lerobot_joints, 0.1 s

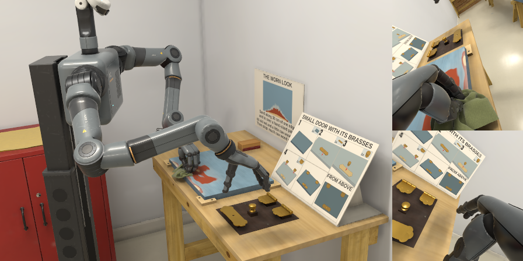R joints 10 56 -2 101 58 -67 0, 586 -428 195, 0 0 -100, 97 23 0, 96, tips 17 -13 122, 29 106 123, 6 107 125, -18 107 121. L joints 72 58 -125 121 -14 -29 104, 382 43 44, -5 -6 -100, -69 73 -1, 0, tips 16 -44 120, 25 -58 125, 6 -57 124, -13 -50 121. Torso joints 774. Camera 498 -1640 803, -4 94 -33, 100 2 -5
{"right_j1.pos": 9.9, "right_j2.pos": 55.6, "right_j3.pos": -1.6, "right_j4.pos": 100.8, "right_j5.pos": 57.8, "right_j6.pos": -66.9, "right_j7.pos": -0.2, "right_grip.pos": 100, "right_thumb_x.pos": 16.9, "right_thumb_y.pos": -12.7, "right_thumb_z.pos": 121.9, "right_index_x.pos": 29.1, "right_index_y.pos": 106.0, "right_index_z.pos": 123.5, "right_middle_x.pos": 5.6, "right_middle_y.pos": 107.0, "right_middle_z.pos": 124.6, "right_ring_x.pos": -18.0, "right_ring_y.pos": 106.8, "right_ring_z.pos": 121.1, "left_j1.pos": 72.3, "left_j2.pos": 58.1, "left_j3.pos": -124.5, "left_j4.pos": 120.5, "left_j5.pos": -14.2, "left_j6.pos": -28.7, "left_j7.pos": 103.6, "left_grip.pos": 0, "left_thumb_x.pos": 15.7, "left_thumb_y.pos": -44.4, "left_thumb_z.pos": 120.3, "left_index_x.pos": 24.5, "left_index_y.pos": -58.5, "left_index_z.pos": 125.2, "left_middle_x.pos": 5.6, "left_middle_y.pos": -57.0, "left_middle_z.pos": 124.4, "left_ring_x.pos": -12.9, "left_ring_y.pos": -50.4, "left_ring_z.pos": 121.2, "t1.pos": 774.1}

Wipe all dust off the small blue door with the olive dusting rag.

{"right_j1.pos": 9.8, "right_j2.pos": 55.7, "right_j3.pos": -1.5, "right_j4.pos": 101.1, "right_j5.pos": 57.7, "right_j6.pos": -66.9, "right_j7.pos": -0.1, "right_grip.pos": 100, "right_thumb_x.pos": 16.8, "right_thumb_y.pos": -12.7, "right_thumb_z.pos": 121.9, "right_index_x.pos": 29.1, "right_index_y.pos": 105.9, "right_index_z.pos": 123.5, "right_middle_x.pos": 5.6, "right_middle_y.pos": 107.0, "right_middle_z.pos": 124.6, "right_ring_x.pos": -18.0, "right_ring_y.pos": 106.8, "right_ring_z.pos": 121.1, "left_j1.pos": 65.0, "left_j2.pos": 73.7, "left_j3.pos": -124.7, "left_j4.pos": 124.0, "left_j5.pos": -27.4, "left_j6.pos": -21.4, "left_j7.pos": 103.4, "left_grip.pos": 0, "left_thumb_x.pos": 21.9, "left_thumb_y.pos": -72.0, "left_thumb_z.pos": 104.7, "left_index_x.pos": 22.6, "left_index_y.pos": -34.1, "left_index_z.pos": 113.8, "left_middle_x.pos": 5.6, "left_middle_y.pos": -45.3, "left_middle_z.pos": 119.0, "left_ring_x.pos": -13.0, "left_ring_y.pos": -50.7, "left_ring_z.pos": 121.1, "t1.pos": 773.7}
